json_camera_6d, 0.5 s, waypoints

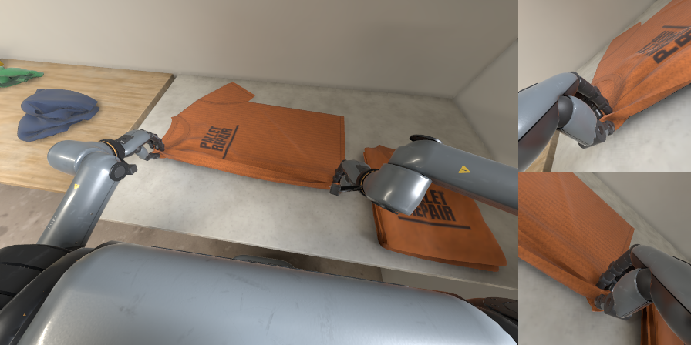R 242 38 525, 0 50 86, 19 -85 49, 10, tips 16 36 123, 25 59 126, 6 64 125, -14 66 124. L -349 -68 590, 5 29 95, -18 94 -28, 11, tips 18 -38 122, 25 -64 125, 6 -67 125, -14 -68 123. Base. Head 8 58. Camera 489, 0 -53 -85
{"right": {"position": [0.242, 0.038, 0.525], "rotation": [-0.981, -0.168, 0.094, 0.192, -0.847, 0.495], "gripper": 0.010, "thumb": [0.016, 0.036, 0.123], "index": [0.025, 0.059, 0.126], "middle": [0.006, 0.064, 0.125], "ring": [-0.014, 0.066, 0.124]}, "left": {"position": [-0.349, -0.068, 0.590], "rotation": [0.982, 0.161, -0.100, -0.183, 0.942, -0.281], "gripper": 0.011, "thumb": [0.018, -0.038, 0.122], "index": [0.025, -0.064, 0.125], "middle": [0.006, -0.067, 0.125], "ring": [-0.014, -0.068, 0.123]}, "base": [0.000, 0.000, 0.000], "head": [0.137, 1.010]}

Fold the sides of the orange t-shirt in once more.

{"right": {"position": [0.242, 0.037, 0.524], "rotation": [-0.981, -0.168, 0.094, 0.192, -0.848, 0.495], "gripper": 0.063, "thumb": [0.017, 0.006, 0.123], "index": [0.028, 0.087, 0.124], "middle": [0.006, 0.087, 0.124], "ring": [-0.016, 0.086, 0.120]}, "left": {"position": [-0.349, -0.068, 0.588], "rotation": [0.982, 0.161, -0.101, -0.183, 0.940, -0.289], "gripper": 0.064, "thumb": [0.017, -0.006, 0.123], "index": [0.027, -0.086, 0.124], "middle": [0.006, -0.087, 0.124], "ring": [-0.016, -0.086, 0.121]}, "base": [0.000, 0.000, 0.000], "head": [0.137, 1.010]}
